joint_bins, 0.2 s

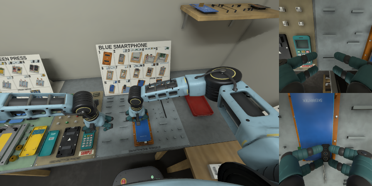R joints 84 21 -109 98 80 -70 -9, 411 -33 25, 0 -1 -100, 1 100 -1, 10, tips 19 -13 109, 19 14 109, -19 14 109, -19 -13 110. L joints 101 48 -121 126 -98 67 -14, 361 157 75, 0 0 -100, -2 -100 0, 34, tips 18 25 110, 19 -25 109, -19 -25 109, -19 25 110. Torso joints 688. Base. Head -8 50. Camera 130 -9 601, 64 -8 -77, -13 -99 0

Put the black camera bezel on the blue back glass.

127 127 127 127 127 129 128 0 128 128 128 128 128 128 128 128 128 128 128 128 128 128 128 128 128 128 128 77 128 128 128 128 128 128 128 128 128 128 128 128 128 128 128 128 128 128
